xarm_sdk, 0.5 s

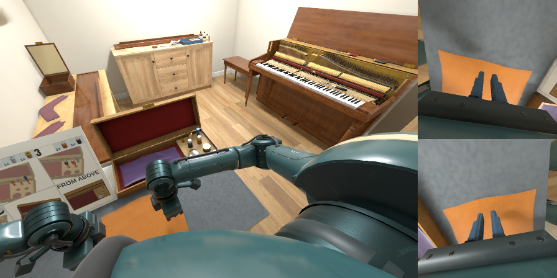R 340 -42 64, 1 -1 -100, -100 2 -1, 16. L 343 176 62, 0 0 -100, 100 -2 0, 16. Base. Camera 100 -41 595, 63 -36 -69, -50 -87 0
right.set_servo_cartesian([340.3, -41.7, 63.6, -179.6, -0.4, -91.3])
right.set_gripper_position(126)
left.set_servo_cartesian([343.3, 175.6, 62.3, 179.9, 0.0, 88.8])
left.set_gripper_position(127)
base.move(0.0, 0.0, 0.0)

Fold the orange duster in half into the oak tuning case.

right.set_servo_cartesian([339.2, -39.9, 19.6, -179.6, -0.2, -91.5])
right.set_gripper_position(351)
left.set_servo_cartesian([341.6, 174.1, 18.8, 180.0, 0.0, 88.3])
left.set_gripper_position(352)
base.move(-0.1, 0.1, 0.0)
